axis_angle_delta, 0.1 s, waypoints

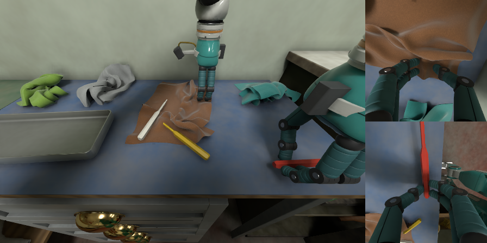R 301 -174 861, 0 0 -100, -100 -1 0, 8, tips 0 -12 146, 12 13 147, -12 13 147. L 547 -61 840, 1 -1 -100, 100 0 1, 26, tips 0 22 145, 12 -21 147, -12 -21 147. Base. Head 0 43. Camera 191 0 1049, 73 0 -68, 0 -100 0

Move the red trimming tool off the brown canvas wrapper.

right position: 0.1 -0.6 -1.9; rotation: 0.05 0.07 1.00 0.4; gripper: 0.0; thumb: 0.0 1.5 -0.7; index: 0.0 -1.1 -0.4; middle: 0.0 -1.2 -0.5
left position: 0.0 0.0 -0.3; rotation: 0.69 -0.61 0.37 0.2; gripper: 2.6; thumb: 0.0 0.0 0.0; index: 0.0 -0.1 0.0; middle: 0.0 0.0 0.0
base: -0.1 0.0 0.0
head: 0.8 -0.9
